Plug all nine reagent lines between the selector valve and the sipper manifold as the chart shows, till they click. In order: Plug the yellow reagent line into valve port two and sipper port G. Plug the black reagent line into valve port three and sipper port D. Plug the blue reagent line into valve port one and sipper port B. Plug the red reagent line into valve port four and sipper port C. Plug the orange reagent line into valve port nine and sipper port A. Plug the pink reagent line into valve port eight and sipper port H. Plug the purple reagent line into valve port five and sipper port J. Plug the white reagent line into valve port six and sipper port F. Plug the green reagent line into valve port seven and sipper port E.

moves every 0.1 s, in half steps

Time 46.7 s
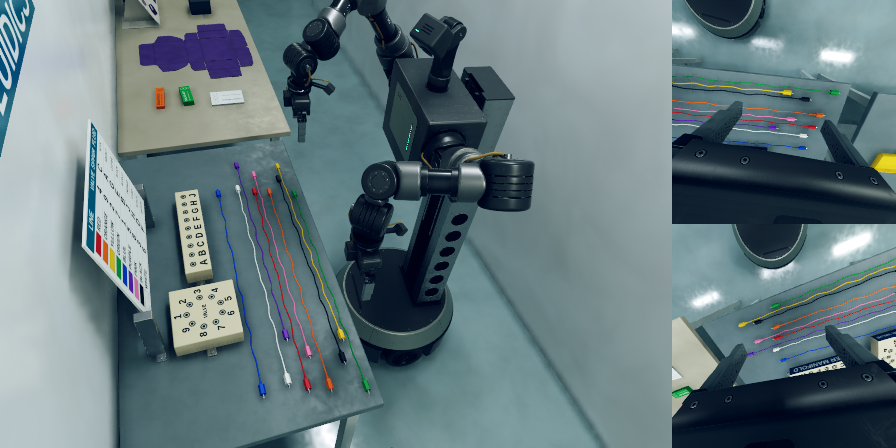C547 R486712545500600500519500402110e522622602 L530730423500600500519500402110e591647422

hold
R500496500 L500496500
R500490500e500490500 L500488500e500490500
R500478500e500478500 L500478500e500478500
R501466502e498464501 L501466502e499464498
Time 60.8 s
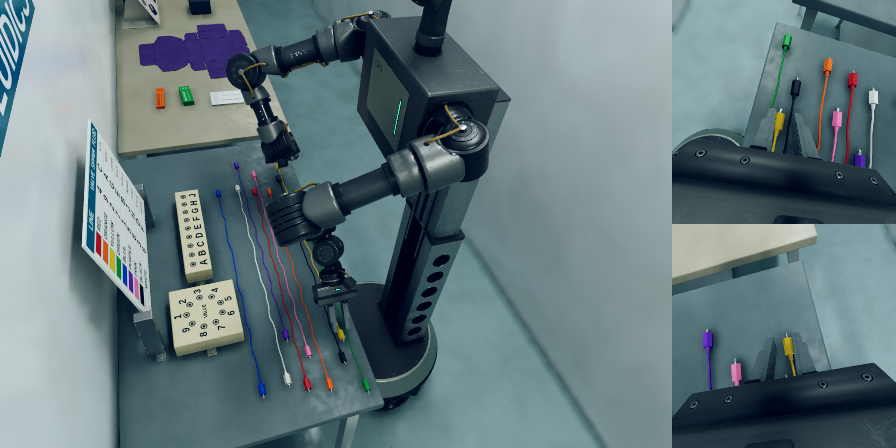C547 R464779589479577561595500532023e446680567 L523779417521576439406500467023e490682424

hold
R503522501502502499500 L504520499
R503542498 L507540500502500499500
R503546498 L506548498
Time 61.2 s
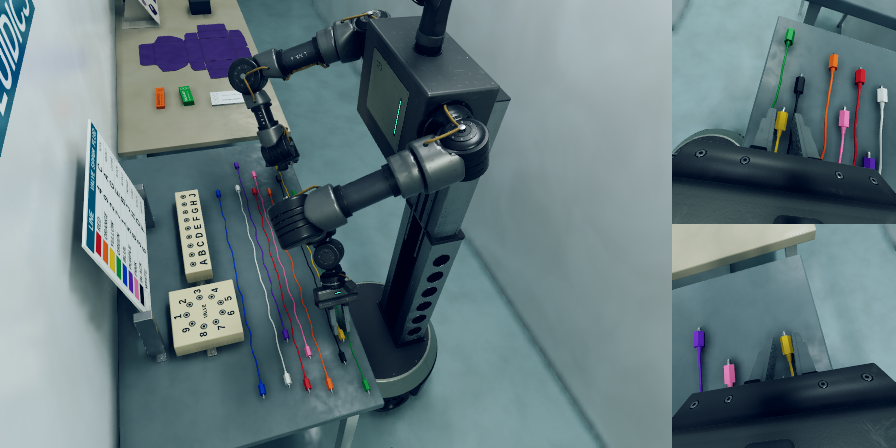C547 R464784589480576562595500531023e447683567 L524784417522577439406500467023e491685424

R501534497 L502536499
R502518499 L500518500
L501508502
R501504502499500498477 L501508502501502502477
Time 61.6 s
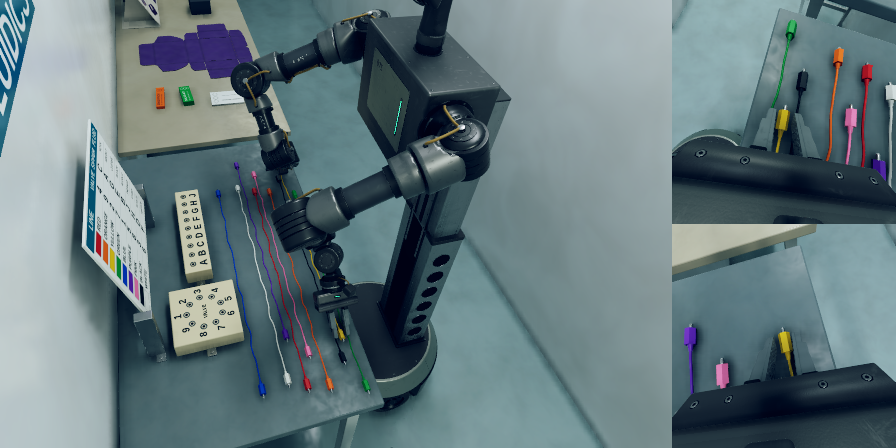C547 R464787589480576562595500531023e449686566 L524786416522576439406500467023e492687425

hold
R503504501 L500508500503500501500
hold
hold
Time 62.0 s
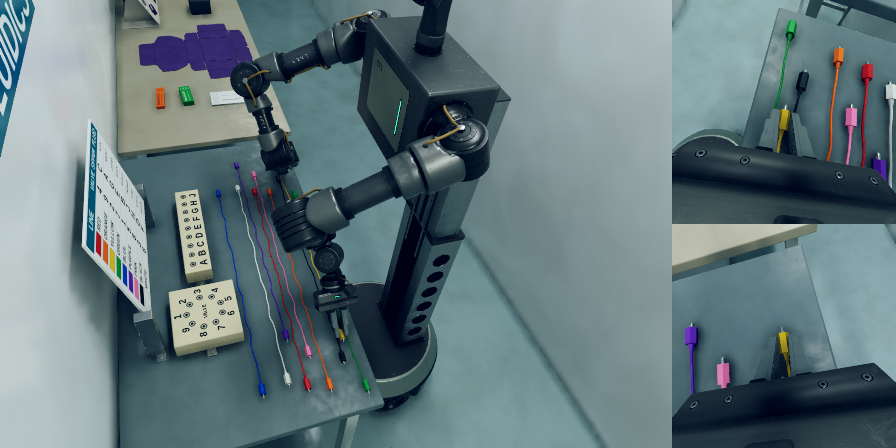C547 R464787589480576561595500531015e449686566 L524786416521576439405500467015e492688425

hold
R498488494493504497500 L493492500507498503500
R491468484487506495500 L481472501513496505500
R474434469477510494500 L464438501523492509500
R465408456470514492500 L451408500530490511500
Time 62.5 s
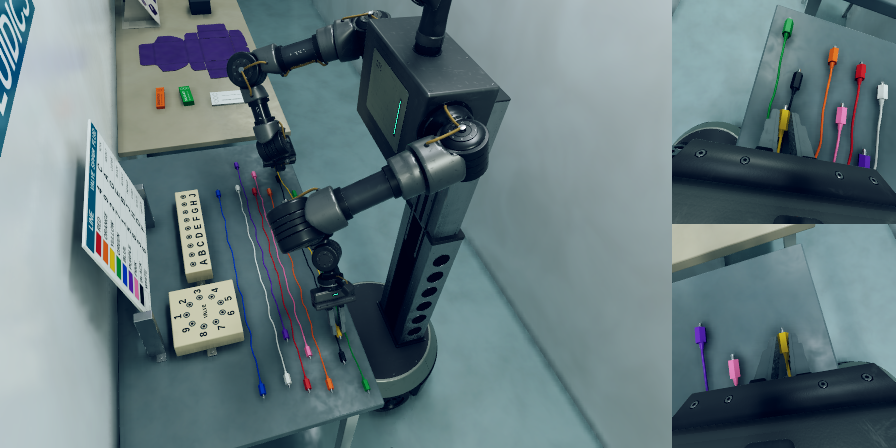C547 R462781586484581556596500528015e445678572 L521782417520581445406500465015e491680418

R454390444463518492500 L436390498536488514500
R448388439462520490500 L427388499537486516500
R437392434461524493500e505386603 L414392499537482516500
R426398432462526494500e516412594 L406398497536480517500e567396386
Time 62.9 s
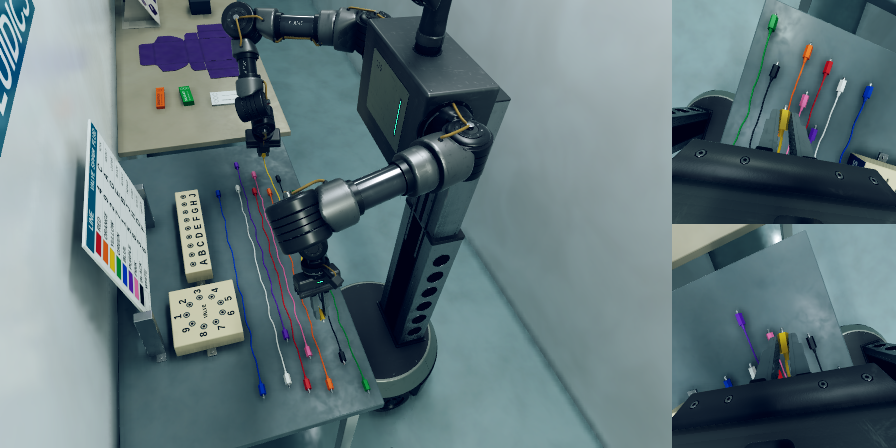C547 R452760574495593536599500515015e442653590 L507760416515593468410500456015e495653396

R417406429462530497500e518428572 L395404492533478516500e574420400
R408412427464530498500 L387412488530478518500e566432423
R402420424467532501500 L378420482527476518500
R396428426468532503500 L376428479525476519500
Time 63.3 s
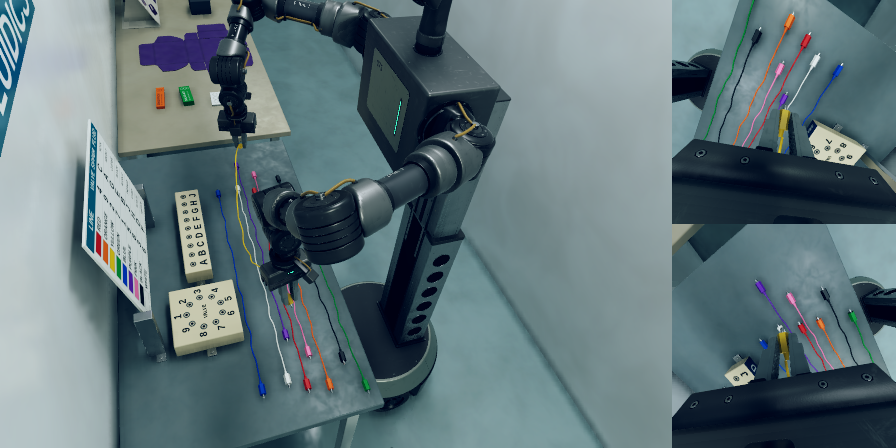C547 R436743560501599513600499495015e445640600 L486743414507599490417500444015e508639380

R392436428472532505500 L374436475524476517500
R386440430472532505500 L372440469522476519500
R384444430473532507500 L367446465521476520500e504484499
R382450431474532508500e490488461 L366452461518476519500
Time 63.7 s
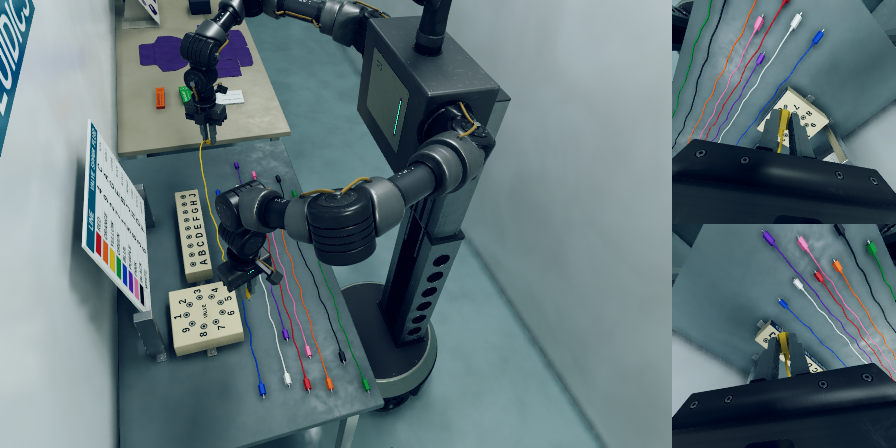C547 R414731546500600494597499474015e445637598 L461731408496600505428501431015e511634377

R381456426475532513500 L361456464518476522500
R383464425475534513500 L361462474518476522500
R393478416471536515500 L362478498519474528500
R405492408468536520500 L364494528522474531500
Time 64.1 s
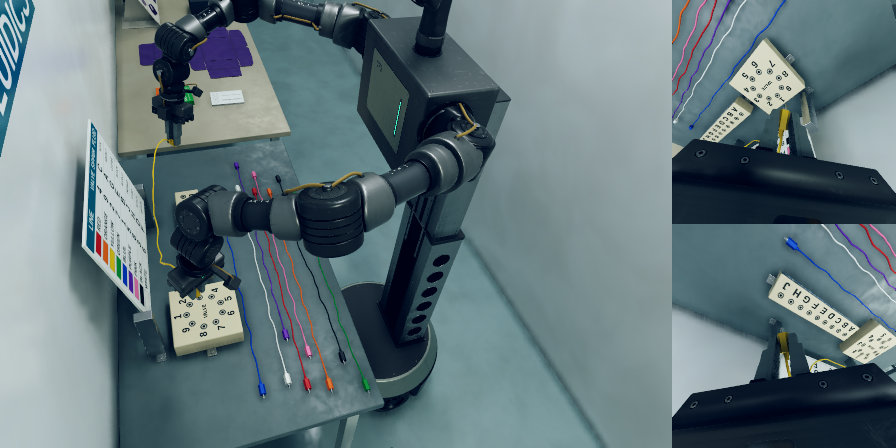C547 R392723531489597477588499453015e442638588 L434723403480597516440500420015e506636382

R441518407468534524500 L387516568521474534500
R477540414467530525500 L417538601521478534500e484566511
R515570434468524527500e507578539 L453568612519482535500e499582498
R538590457469516526500e515590550 L482590600519488535500e514598488
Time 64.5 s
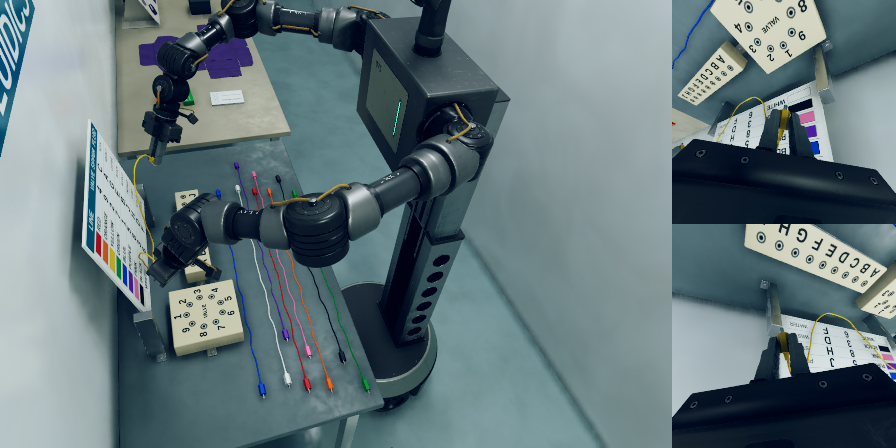C547 R384729514469587462577500436015e442649588 L416729418456587523452500412015e503648385

R554612480473508524500e524602559 L506614569517494532500
R554618497476502521500e530608554 L520620540515498529500
R549618508479500519500e533604545 L526620516513500525500
R538604510481500515500e534588535 L523606509512500521500
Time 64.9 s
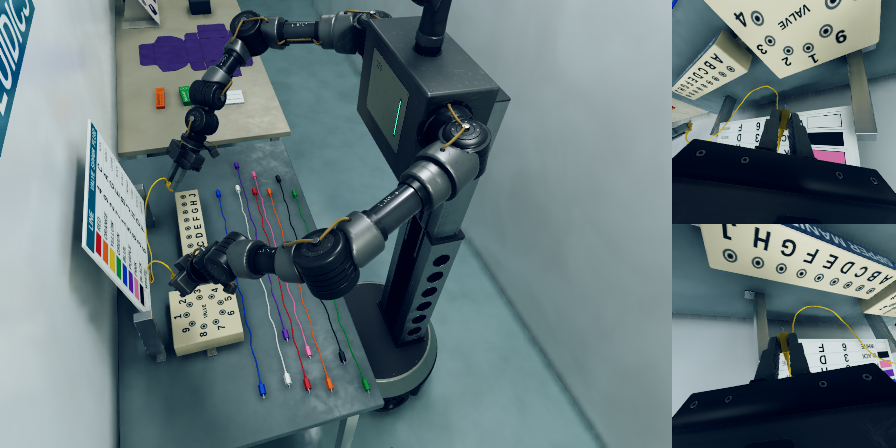C547 R393751512456575450575500434015e447668597 L417751428440574530455500411015e508668382

R530588511485500513500 L521590505510500518500
R522570511488500511500 L516572506507500514500
R516550506491500508500 L511552505505500511500
R512538504495500506500 L508536504505500507500
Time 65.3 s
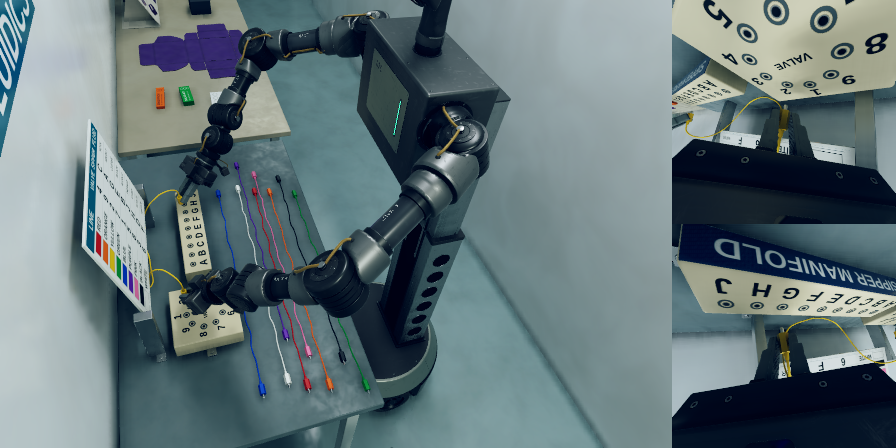C547 R397765514451567444575500434015e451681600 L420765428433566534455500411015e513682384

R507524500 L506522501
R504514502497500502500 L504516499501500502500
R501506502498500501500 L501508502
L502504503501500502500
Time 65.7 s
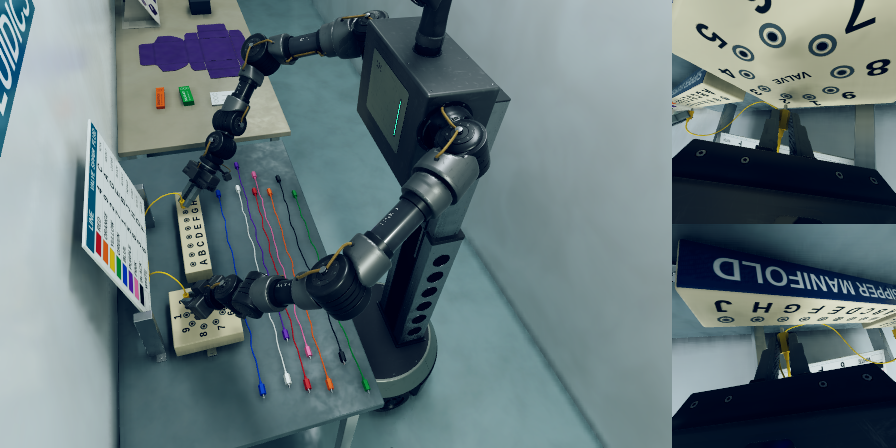C547 R398768514449565443575500434015e453684600 L420769428432565535455500411015e514686384

hold
hold
R502500499
hold
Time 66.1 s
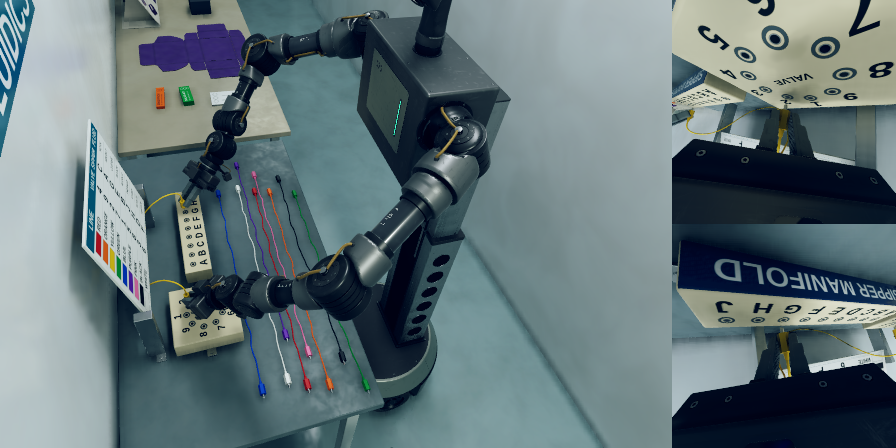C547 R398768514449565443575500434015e453684600 L421769429432564535455500411015e515686384

hold
hold
hold
R503500498 L502502499
R507504495 L502504499499498498500
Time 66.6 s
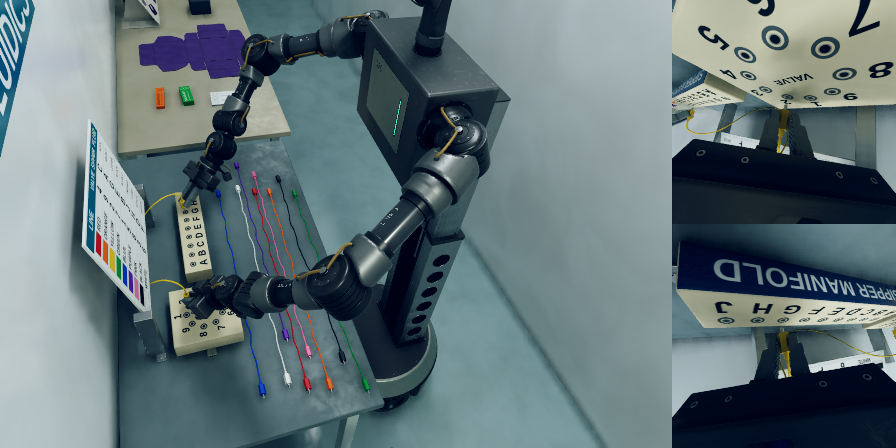C547 R398768514449565443575500434015e453684600 L421769429432564535455500411015e515686384

R507508495 L502508499
R503510498 L500510500
R500512500 L502514499
R500516500 L500516500
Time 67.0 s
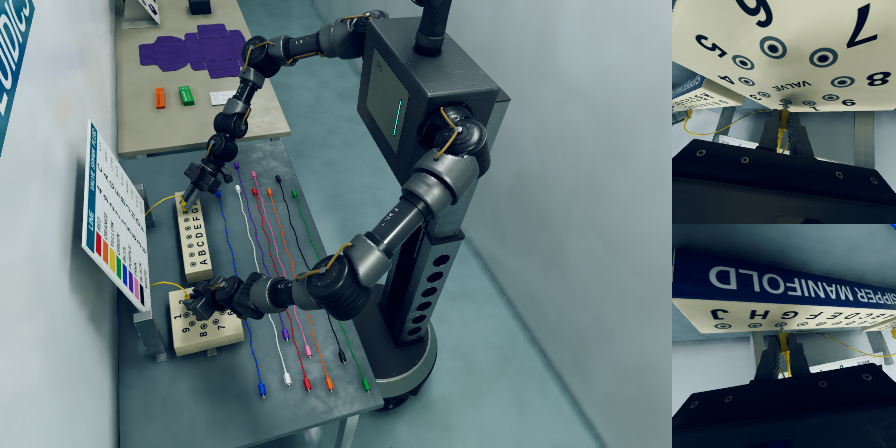C547 R399770514450565443575500434015e453685599 L421771428432565534455500410015e514687385

R500520500 L501518502
R500522500 L500522500
R500528500 L500530500
R500534500 L500534500
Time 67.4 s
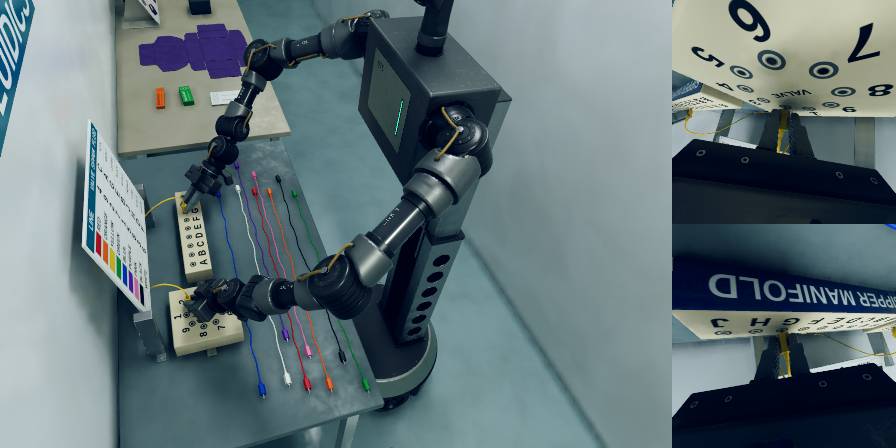C547 R399772514448563442575500434015e454688598 L421772428431564534456500410015e515689387

R500536500 L500536500
R500538500e499510484 L500538500
R500532500
R500530500
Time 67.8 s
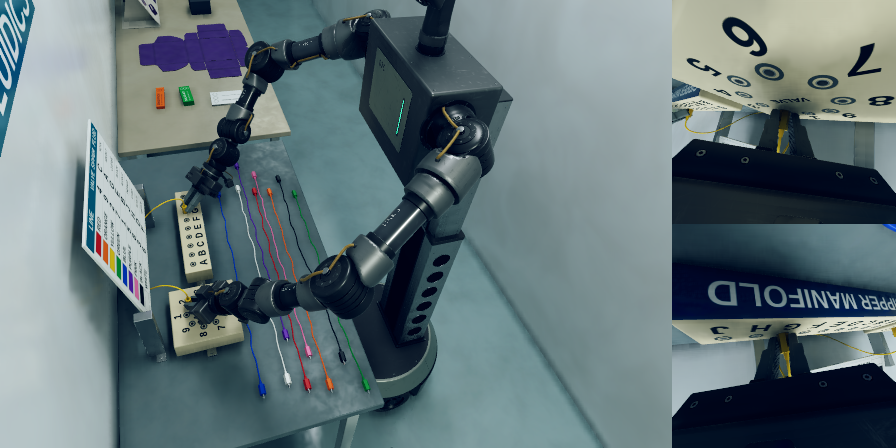C547 R399773514448562442575500433015e454689597 L421774428430562534456499410015e515691388

R500520500 L499520498
R500510500 L500508500497502492500
R500502500 L500502500e491482494
R500498500 L500496500
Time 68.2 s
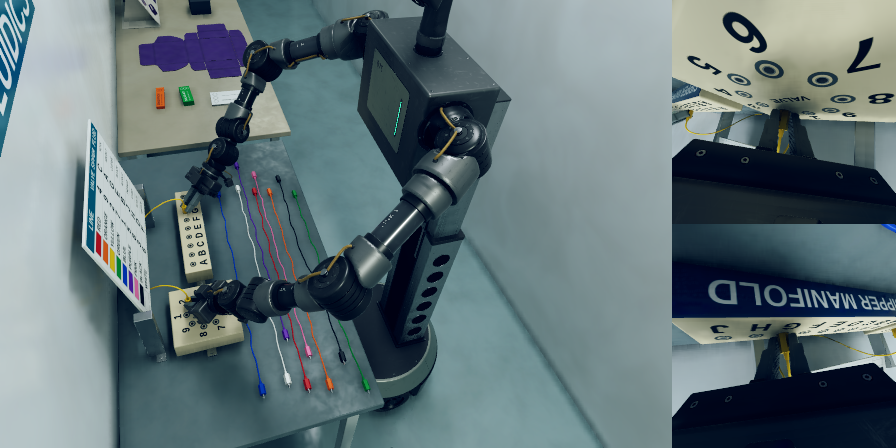C547 R399773513449564442575500434015e454688598 L421774428431564534455500411015e515690387

R500496500
hold
hold
R501498502 L500498500
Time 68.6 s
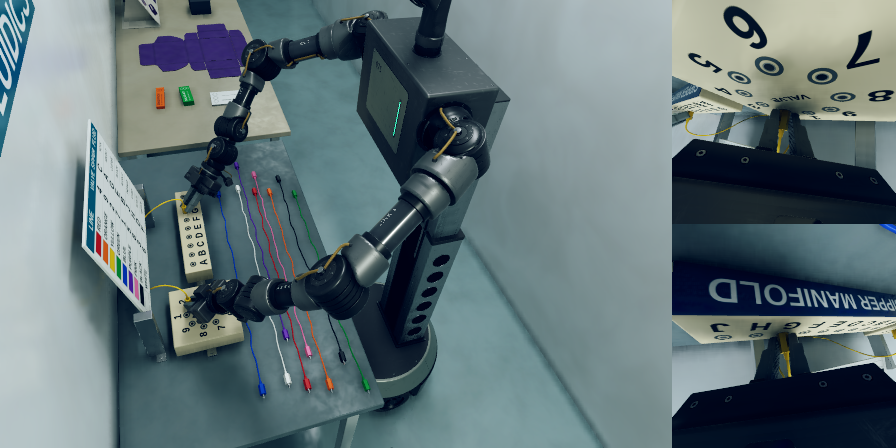C547 R399773513450565443575500434015e453687598 L421774429432565534455500411015e514689387

R501500502500500500510 L500500500500500500510
R501502502500500500509 L502502499500500500509
hold
L502502499
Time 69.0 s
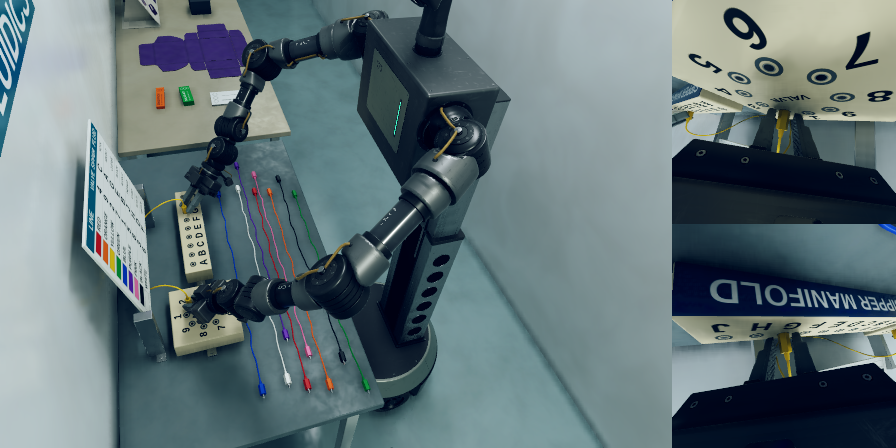C547 R399773514450565443575500434024e454687598 L421774428432565534455500411024e514689387

R502498499 L502498499
R506482505502502499500 L507482495499498498500
R511460512507502495500 L514460493495498493500
R524430527514498488500e484428537 L533430485491500484500
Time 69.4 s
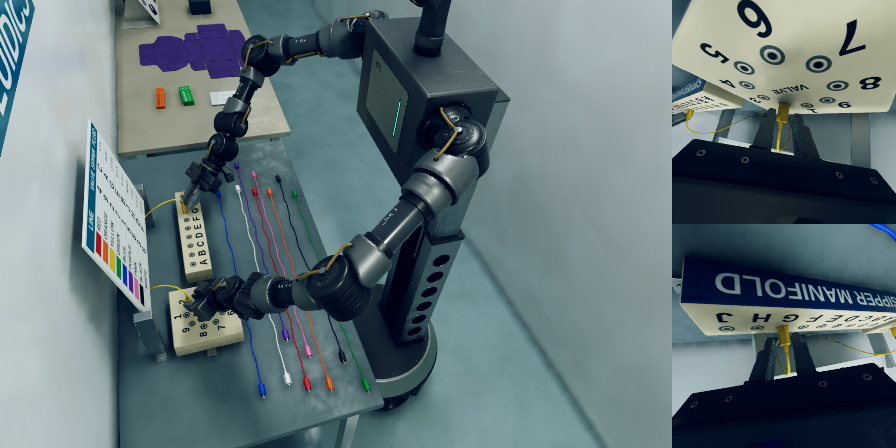C547 R400769515450567445574500433024e453685600 L422769427434567532456499410024e515686384

R538412537521494481500e480400541 L551410479487506475500
R553408549531484474500 L576408472481512465500
R565422555539476468500 L595420469476518458500
R568442560542468469500 L607444468474522455500e492390478
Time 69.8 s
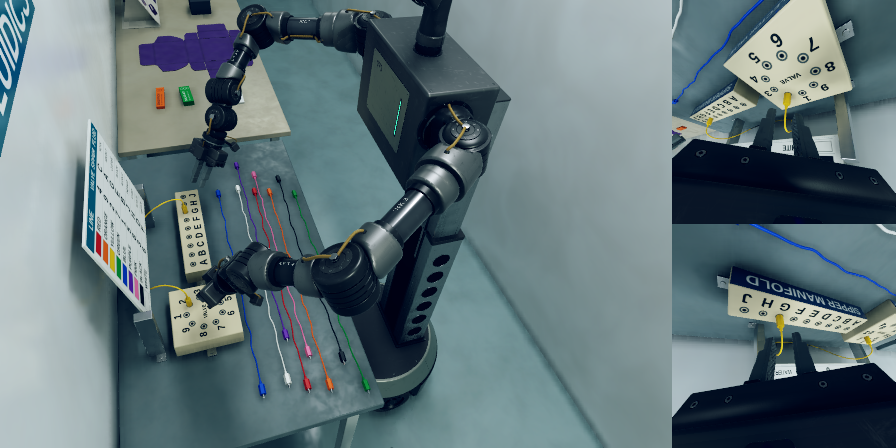C547 R411753525469584456582500442024e449665607 L438753422453584527448499414024e516666375

R568462560543466470500 L607462468472526456500e490408492
R570478559545464474500 L608478469470528457500e480424506
R569488557546462475500 L607486472469528458500
R573502557548462479500 L612500472466528461500
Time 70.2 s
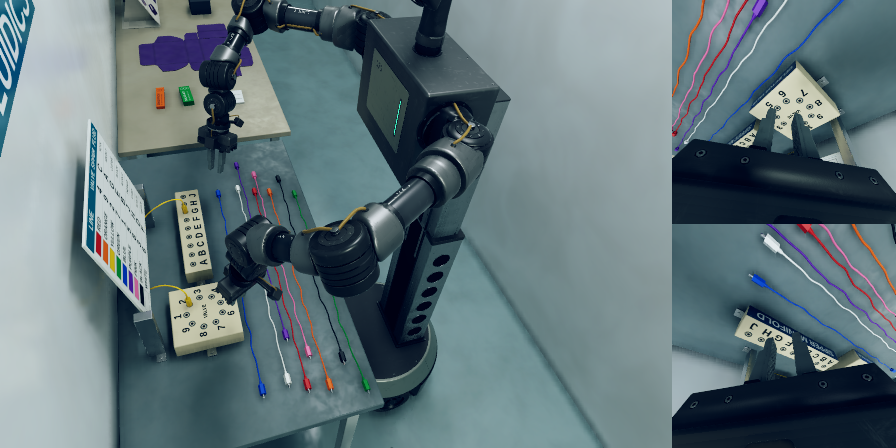C547 R423749536491597478593500463024e446652604 L458748417481597515434499425024e514650374

R573508557548462482500 L613508473465528463500
R576518557549460486500e478478433 L614520472463528465500
R575528560548462489500e478492425 L614528472463528465500
R579540562550460492500e482510420 L616538471460528467500
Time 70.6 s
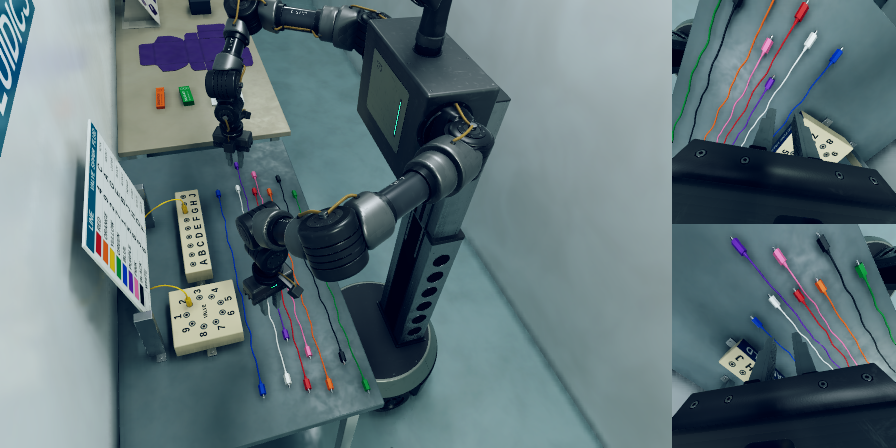C547 R438752547501600508599500488024e443648593 L480752412505600493421499439024e509647378

R579550565551462496500e484532414 L618548470460528470500
R581560565550462499500e488550401 L622562469459528472500
R583568567550462502500e496572391 L624572468457526473500
R579572565547464504500e507592391 L618574467458526478500
